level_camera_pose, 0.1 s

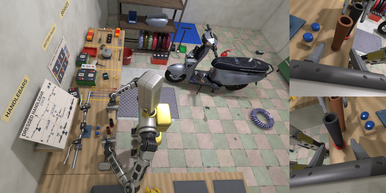R -155 1277 574, 2 57 -82, -100 0 -3, 67. L -163 1276 411, -16 57 80, 98 0 20, 67. Base. Camera 1353, 10 83 55, 99 -12 0
R461819393502557418400500497067 L459819353484557580598500520067 B500500500

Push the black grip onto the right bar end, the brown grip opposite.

R461823388502557418400500497067 L458823359484557580598500520067
